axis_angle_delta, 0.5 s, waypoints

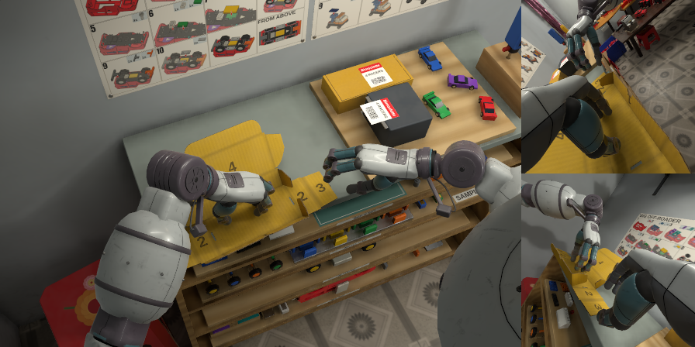R 641 -90 856, 30 49 -82, 41 71 58, 44, tips 21 26 154, 30 91 154, 6 90 154. L 641 136 830, 12 0 -99, -11 99 -1, 51, tips 23 -22 153, 30 -92 155, 6 -96 154. Base. Camera 62 267 1863, 53 -16 -83, -28 -96 0

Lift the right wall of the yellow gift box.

right position: -0.1 0.0 0.0; rotation: 0.40 0.80 -0.45 0.2; gripper: 4.4; thumb: 0.0 0.0 0.0; index: 0.0 0.0 0.1; middle: 0.0 0.0 0.0
left position: -2.8 -5.8 0.0; rotation: 0.02 0.82 0.58 7.9; gripper: 5.6; thumb: -0.1 0.1 -0.1; index: 0.0 -0.4 0.0; middle: 0.0 0.0 0.0
base: 0.0 0.0 0.0
